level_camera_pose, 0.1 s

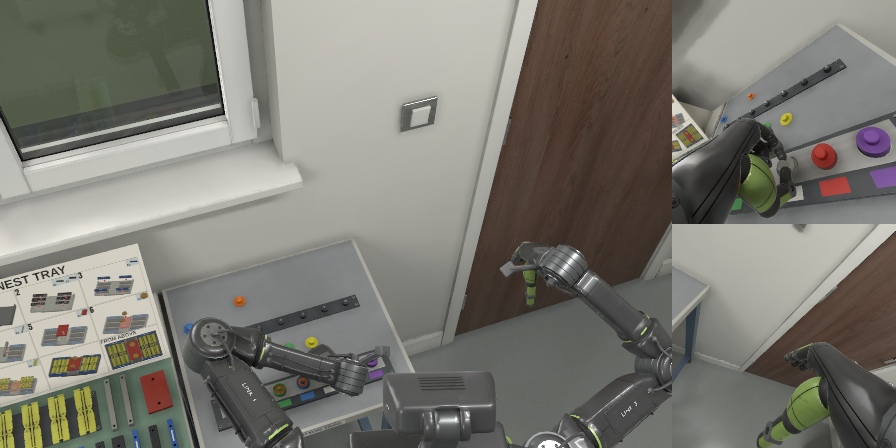R 416 1368 932, 0 100 0, -8 0 100, 96, tips 15 -12 123, 21 106 124, 4 106 125, -13 107 122, -28 104 102. L -20 1587 814, -3 100 5, 57 5 -82, 3, tips 18 -33 106, 19 -57 109, 7 -45 63, -10 -43 56, -22 -42 51. Base. Camera 2406, 0 78 62, 100 0 0
R604842483500600500492500600096t500500500i500500500m500500500r500500500l500500500 L495897453497600505557505418003t500500500i500500500m500500500r500500500l500500500 B500500500

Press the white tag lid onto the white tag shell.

L495897453497600504557505418002t500501500i500499500
